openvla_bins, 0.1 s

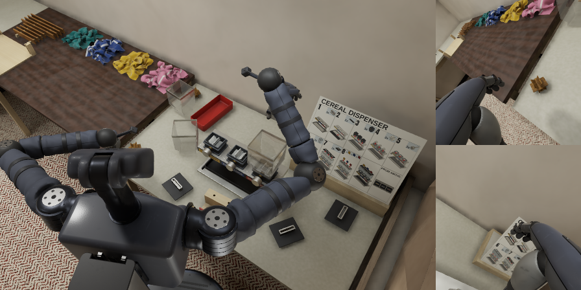R 221 -139 1224, 6 65 76, 64 -61 47, 96, tips 15 -19 119, 21 112 120, 4 113 121, -13 113 118, -28 110 98. L -424 17 1459, 5 62 78, 40 70 -58, 96, tips 15 24 116, 21 -118 116, 4 -119 118, -13 -120 114, -27 -114 95. Base. Camera 1337, -5 -62 -78

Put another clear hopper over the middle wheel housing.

128 128 128 128 128 128 255 128 128 128 128 128 128 128 128 128 128 128 128 128 128 128 128 128 128 128 128 128 255 128 128 128 128 128 128 128 128 128 128 128 128 128 128 128 149 128 126
